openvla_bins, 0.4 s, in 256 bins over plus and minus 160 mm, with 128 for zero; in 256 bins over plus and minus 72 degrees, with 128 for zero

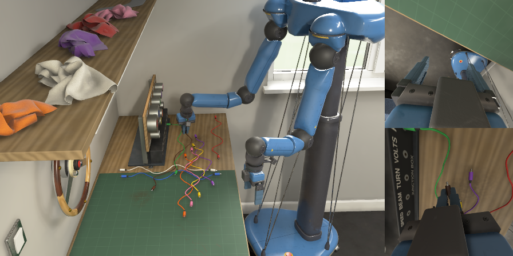R -40 16 2138, -5 72 69, 95 -18 26, 11. L 244 265 1538, 3 88 48, -26 -45 85, 94. Base. Camera 1958, -3 -88 -48

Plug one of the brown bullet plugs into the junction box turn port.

111 119 136 127 80 102 0 128 128 128 128 128 128 255 128 128 128
